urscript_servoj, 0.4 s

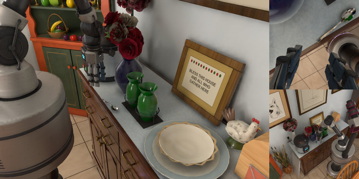R joints 21 36 127 1 17 68, 373 -134 114, 0 0 -100, -100 1 0, 57. Torso joints 213. Camera -474 -583 638, 81 25 -53, 29 -96 -1
servoj([0.3739, 0.6224, 2.2221, 0.0140, 0.2946, 1.1952])
rq_move(134)
set_torso([0.213])

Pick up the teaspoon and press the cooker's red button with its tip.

servoj([0.4464, 0.6892, 2.2123, -0.0003, 0.2437, 1.4340])
rq_move(161)
